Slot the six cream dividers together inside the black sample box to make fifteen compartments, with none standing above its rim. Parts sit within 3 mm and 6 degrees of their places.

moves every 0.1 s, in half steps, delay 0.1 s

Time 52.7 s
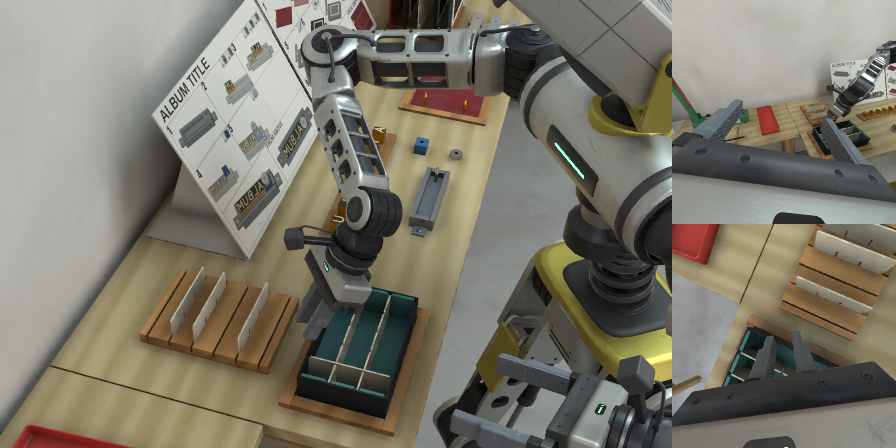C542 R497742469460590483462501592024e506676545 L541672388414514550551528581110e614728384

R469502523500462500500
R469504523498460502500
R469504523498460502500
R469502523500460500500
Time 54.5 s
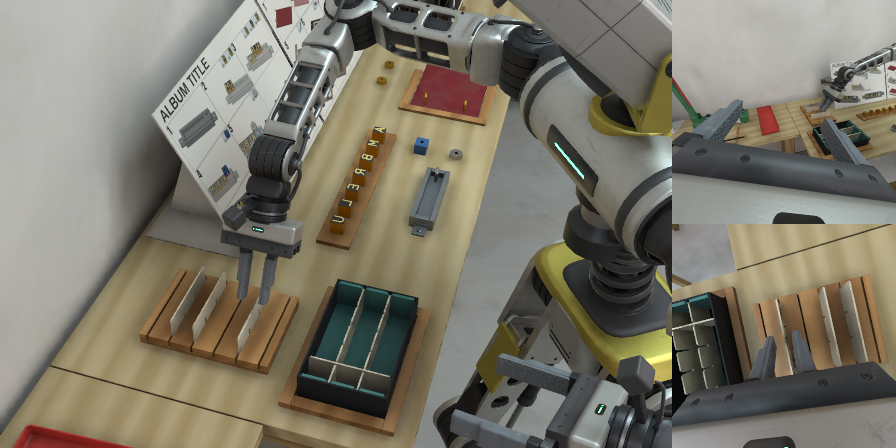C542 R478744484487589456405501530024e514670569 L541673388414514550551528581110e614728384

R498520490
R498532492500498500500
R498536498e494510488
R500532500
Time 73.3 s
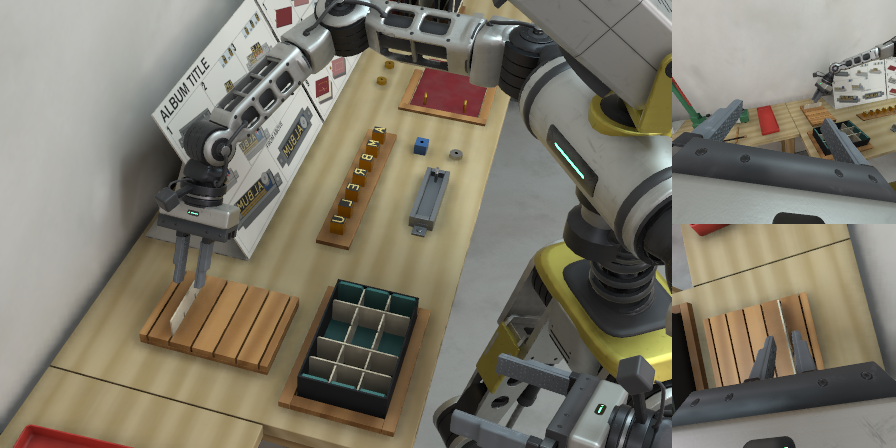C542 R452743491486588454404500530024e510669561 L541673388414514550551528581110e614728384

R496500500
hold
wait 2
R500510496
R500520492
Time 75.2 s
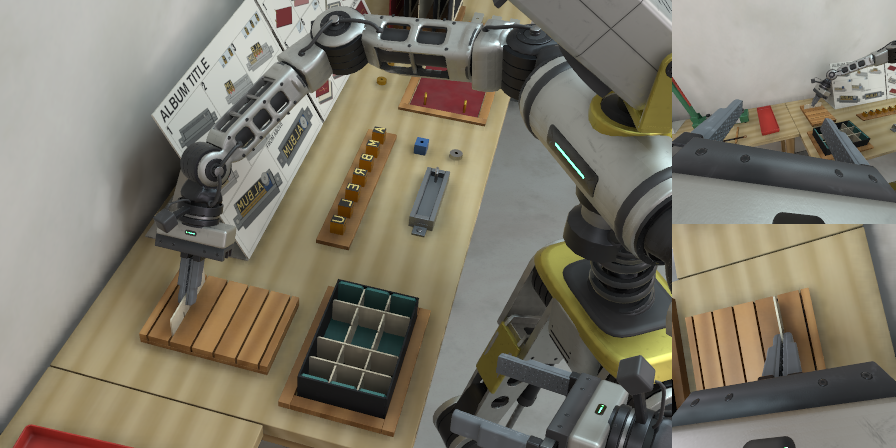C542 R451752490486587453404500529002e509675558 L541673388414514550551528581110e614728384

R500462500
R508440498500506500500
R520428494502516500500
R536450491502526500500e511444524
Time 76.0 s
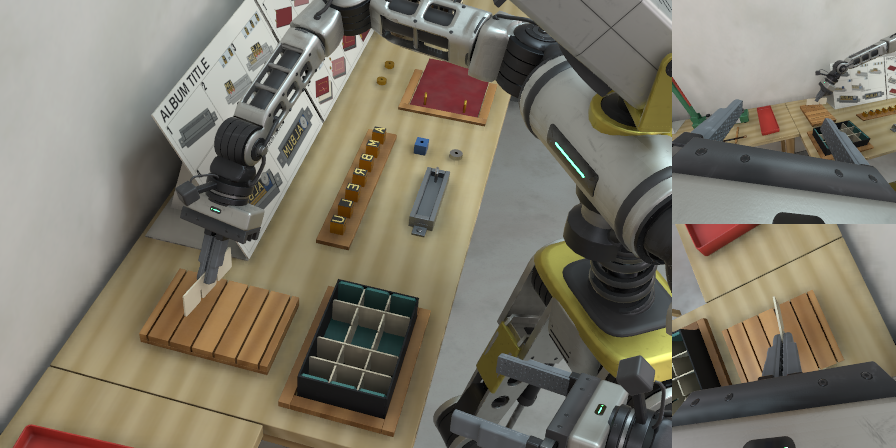C542 R463738487474587459415500553002e512659565 L541673388414514550551528581110e614728384

R552502489500538498500e502504504
R552502489500538500500
R552502489500538500500
R552502489500538500500
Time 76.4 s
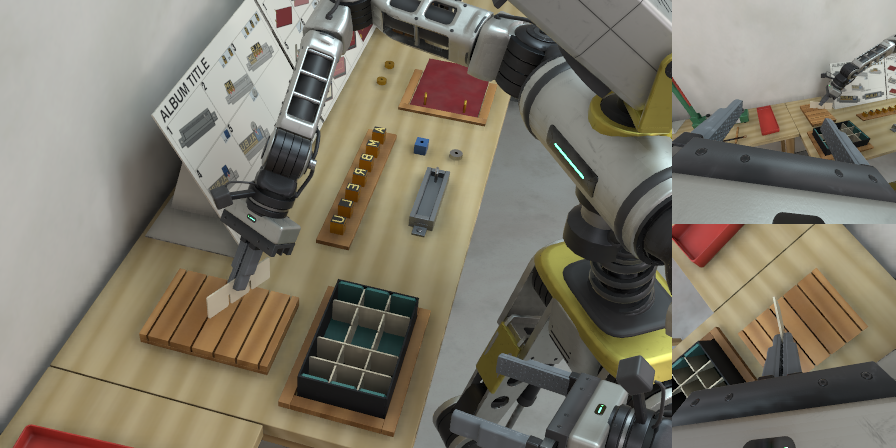C542 R474739485464587468433500574002e512660565 L541672388414514550551528581110e614728384

R552500489500538500500
R554500489500538500500
R554502489500538500500
R554502489500538500500e481510456
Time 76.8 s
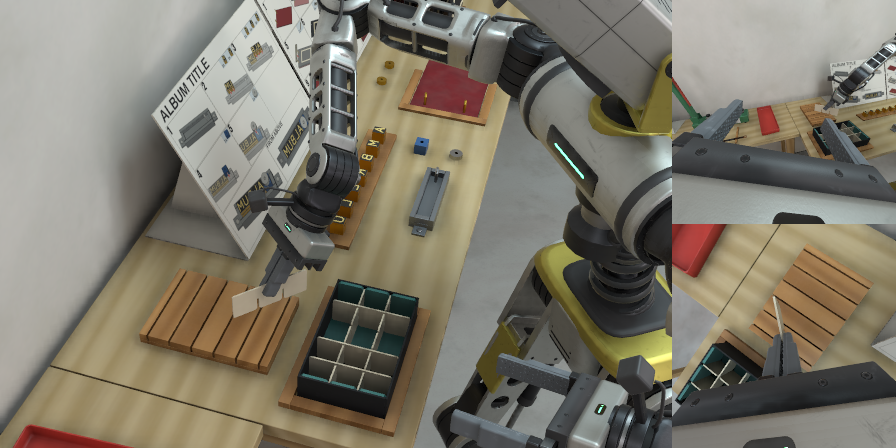C542 R486739483456587479456500590001e509663560 L541673388414514550551528581110e614728384

R556504489500536498500e481508450
R556502489500536498500
R556502491500538500500
R556502491500538500500
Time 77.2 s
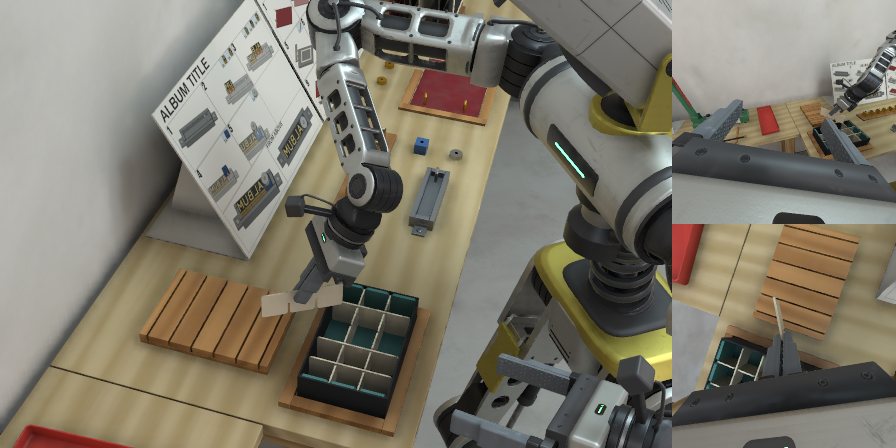C542 R498739480452587491482500598001e506666549 L541673388414514550551528581110e614728384

R556502489500536500500
R556502489502536500500e490512428
R556502489502536500500e494510424
R550502491500532500500e499516436
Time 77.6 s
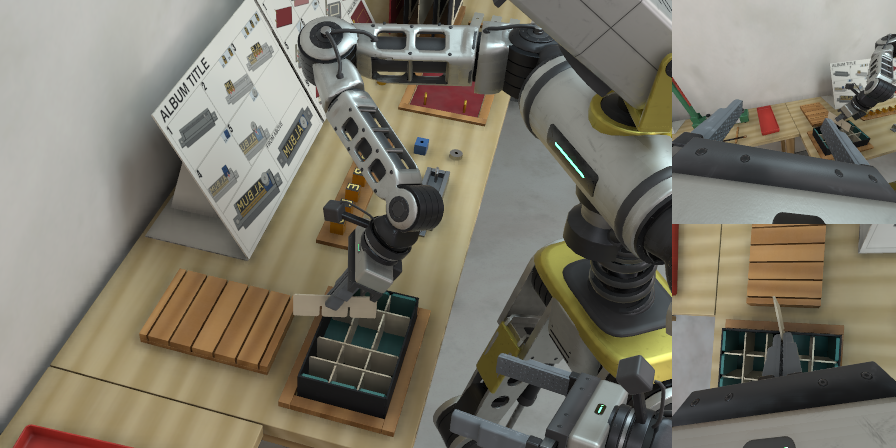C542 R510739478451587505509500600001e504670534 L541673388414514550551528581110e614728384

R542502495500528500500
R530502497500520498500
R518502496500512498500
R508500498500506500500
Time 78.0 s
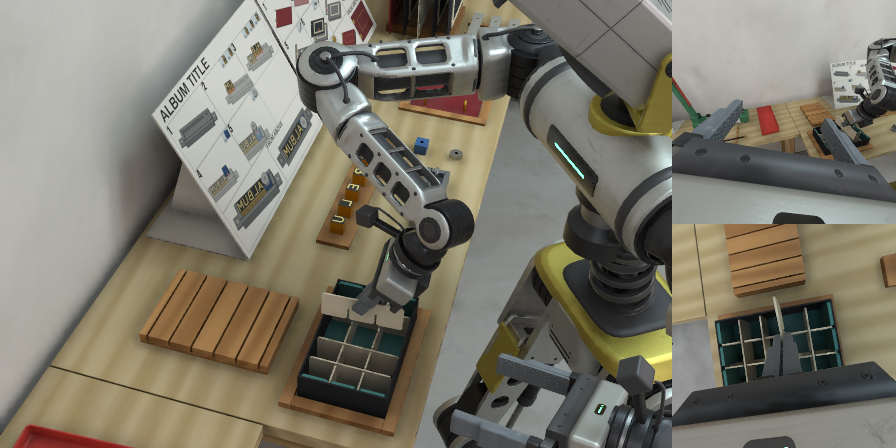C542 R518740477453587513527500596001e504673527 L541673388414514550551528581110e614728384

hold
R502500500
hold
hold
hold
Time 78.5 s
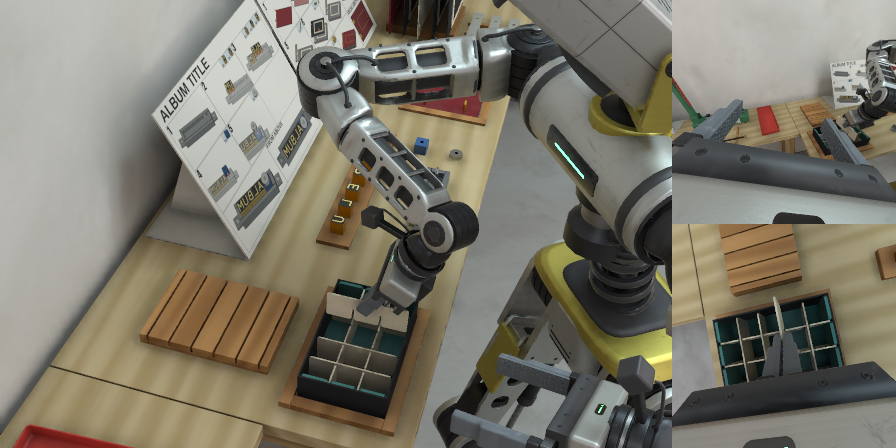C542 R519740477453587514529500596001e504674526 L541673388414514550551528581110e614728384

R500510498
R498520498
R498526500
R498530500
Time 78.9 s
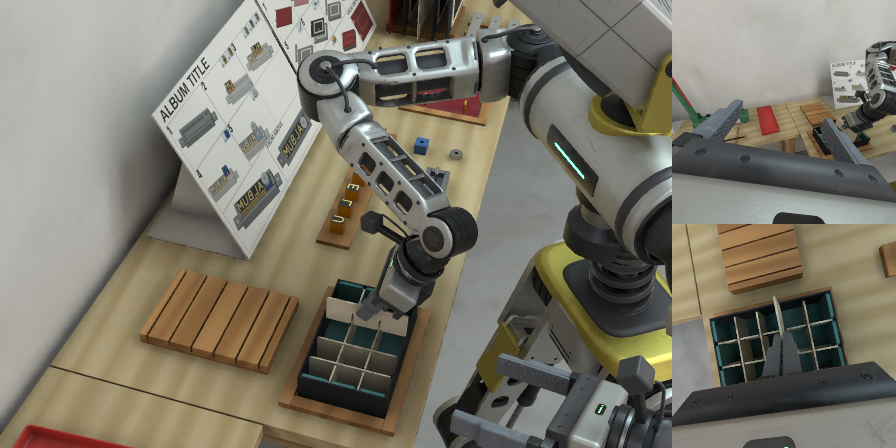C542 R519742477453587514529500596001e504675526 L541673388414514550551528581110e614728384

R500542500
R502546500
R500538500
R500526500
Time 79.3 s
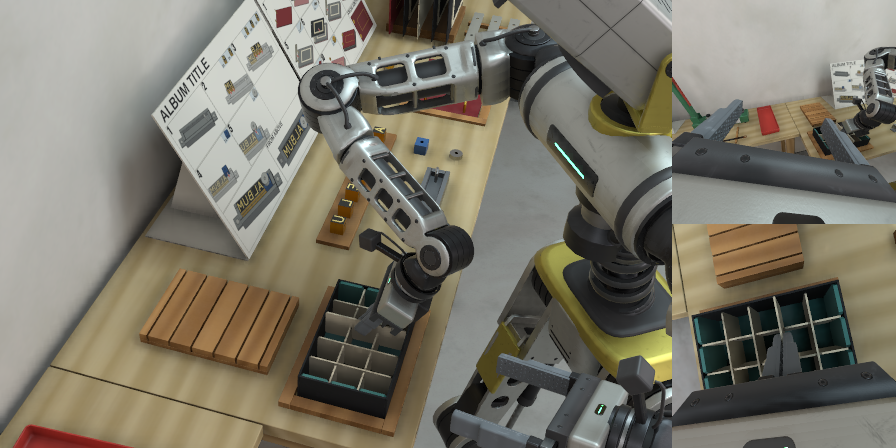C542 R519752477453587514529500596001e505681525 L541673388414514550551528581110e614728384

R500514500
hold
hold
R500502500500500500523
hold
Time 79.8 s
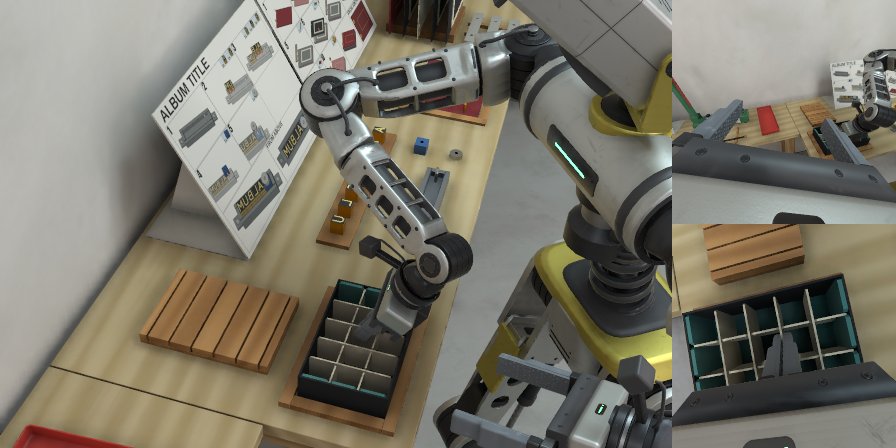C542 R519753477453587514529500596001e505682525 L541673388414514550551528581110e614728384

hold
hold
R500490500
R500474500
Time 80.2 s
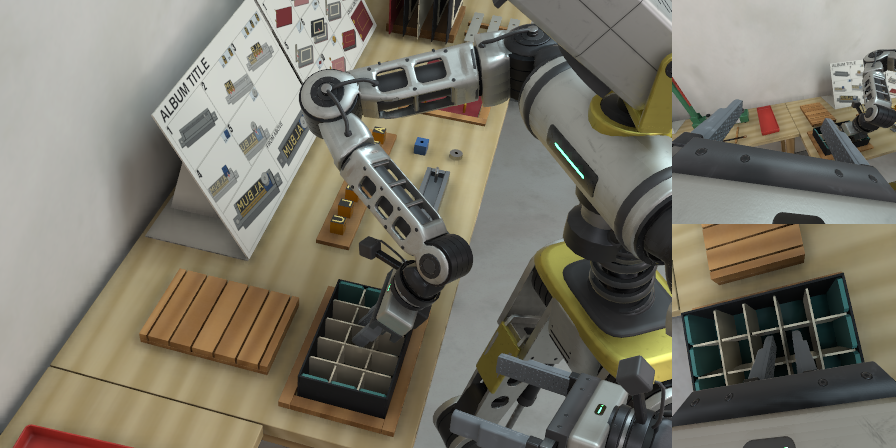C542 R519754477453587514529500596024e506682525 L541673388414514550551528581110e614728384

R500452500
R502430498e492458504
R508414498498500498526e492448506
R516408494498500496500e494434496
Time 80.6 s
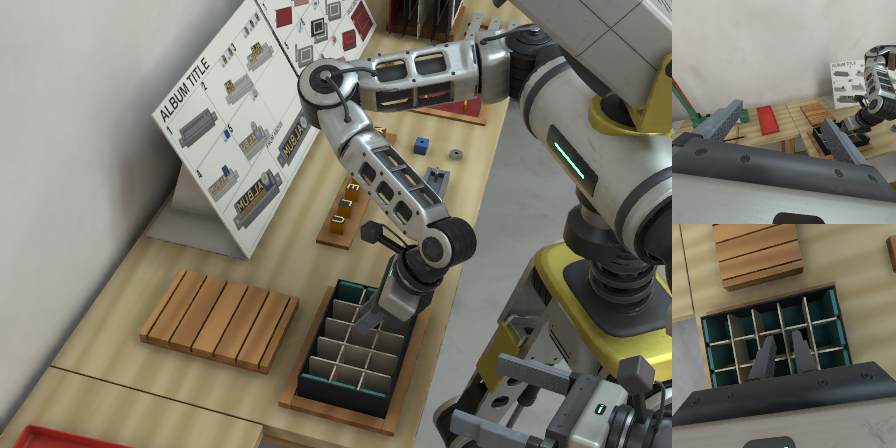C542 R519744477453587514529500596024e504677525 L541672388414514550551528581110e614728384

R520414494500500494500e496424490 Le498500500
R520424494500500494500e502420488
R516442494e504434490
R510462496500500498500e504458494
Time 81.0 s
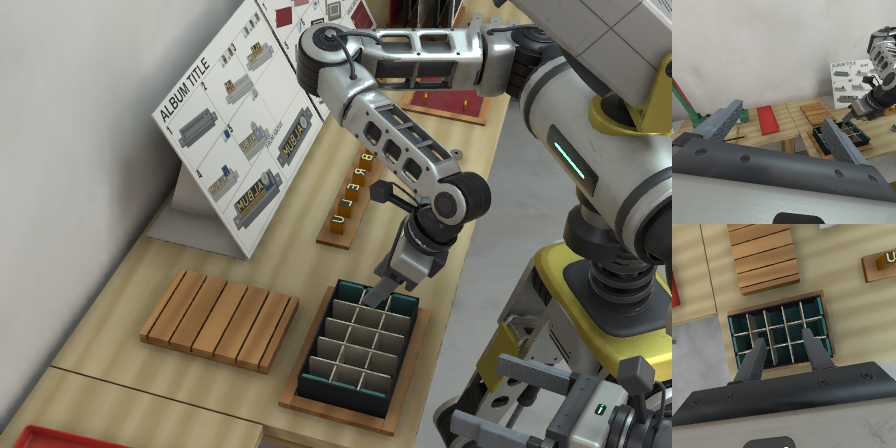C542 R523724475457589513528500596050e504658524 L541673388414514550551528581110e614728384

R506480498500500498500
hold
R500498500
hold
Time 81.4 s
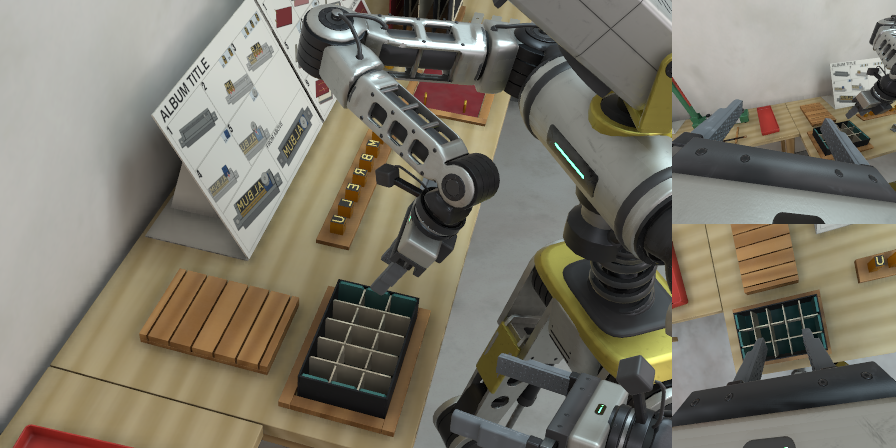C542 R525720475457590513528500596050e504655524 L541673388414514550551528581110e614728384

hold
hold
hold
hold
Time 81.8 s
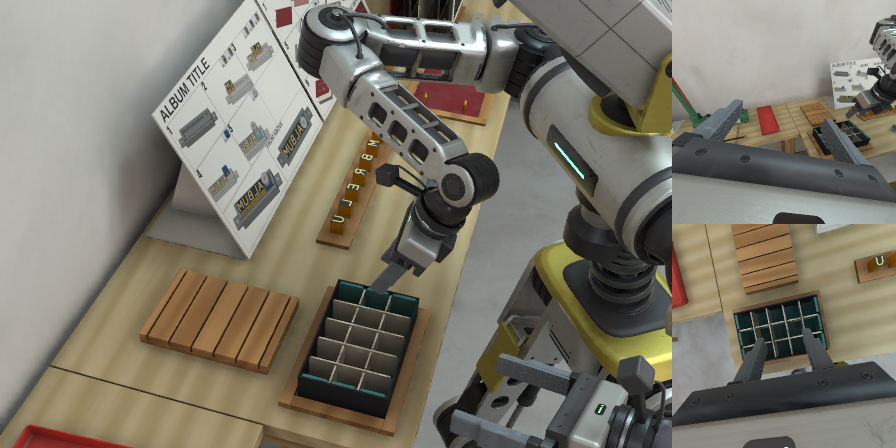C542 R525720475457590513528500596050e504655524 L541673388414514550551528581110e614728384

hold
hold
hold
